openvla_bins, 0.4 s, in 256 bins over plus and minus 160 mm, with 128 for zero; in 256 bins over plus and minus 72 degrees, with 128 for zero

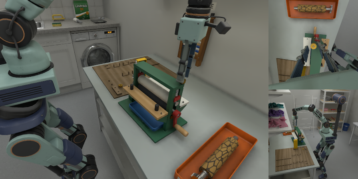R 174 -56 522, -1 83 56, -59 45 -68, 40. Base. Camera 519, 1 -83 -56

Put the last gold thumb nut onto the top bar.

78 109 127 128 119 121 74 128 128 128
